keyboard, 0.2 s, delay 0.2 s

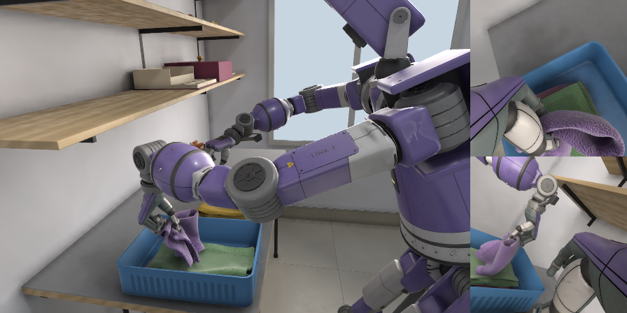R -93 365 933, -33 88 -33, -62 -47 -63, 28, tips 15 17 124, 15 76 125, 6 44 74, -10 40 66. L -180 436 700, 54 84 5, 84 -54 -8, 1, tips 14 -33 125, 18 -54 125, 6 -45 63, -10 -43 55. Base. Camera 569, -1 32 95, 100 3 0

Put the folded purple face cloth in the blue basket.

L> a10 f8 w2 j1 x1
